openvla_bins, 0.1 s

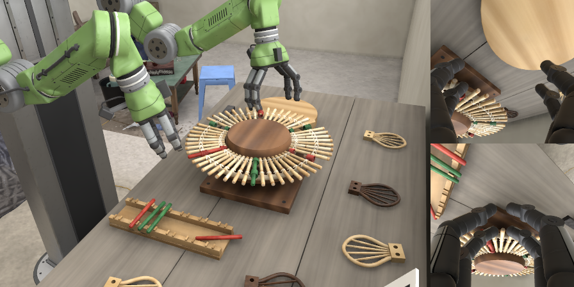R -97 4 814, 35 77 53, -22 -48 85, 11, tips 18 -14 146, 18 13 146, -18 13 146, -18 -14 146. L 152 -111 1005, 16 94 30, 89 -27 37, 99, tips 18 58 147, 18 -57 147, -18 -58 147, -18 57 146. Base. Camera 537, -4 -85 -52

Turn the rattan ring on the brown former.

127 133 123 125 116 131 26 128 128 128 128 128 128 128 128 128 128 128 128 115 129 128 131 121 125 201 128 128 128 128 128 128 128 128 128 128 128 128 128 128 128
